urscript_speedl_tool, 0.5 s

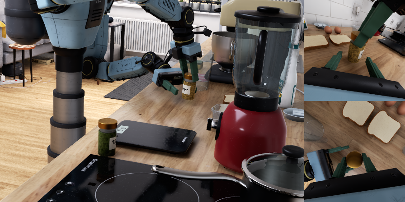R 154 357 1539, 25 95 15, 51 0 -86, 46. L 141 414 1561, 54 26 -80, -83 -1 -56, 72. Camera 1368, 2 28 96, 100 -7 0

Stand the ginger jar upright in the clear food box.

speedl(in_tool([0.021, 0.170, -0.105, -0.16, 0.00, 0.52]), a=5) # right
rq_move(171) # right
speedl(in_tool([0.003, -0.001, -0.145, 0.00, 0.00, 0.00]), a=5) # left
rq_move(87) # left
